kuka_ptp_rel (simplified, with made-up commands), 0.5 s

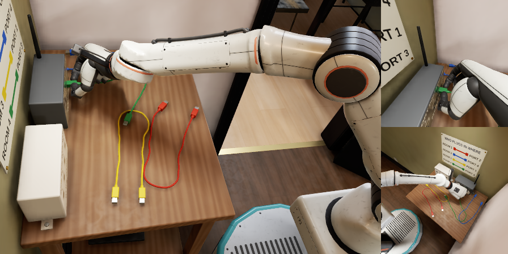R joints 33 40 79 -56 27 104, 748 -486 45, 55 -3 -83, -5 -100 0, 2, tips 24 50 153, 26 81 156, 9 64 89, -15 61 80, -31 60 72. Torso joints 374. Base. Camera 673 212 717, -25 -60 -76, -96 21 16

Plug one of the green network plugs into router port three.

PTP_REL {A1 0.29, A2 -0.72, A3 1.09, A4 -0.28, A5 -0.52, A6 0.45}
GRIP(0.0)
SET_thumb({thumb_x -0.2, thumb_y -2.4, thumb_z 1.8})
SET_index({index_x -0.6, index_y 3.8, index_z 2.0})
SET_base({forward 0.3, left 0.0, turn_left 0.05})
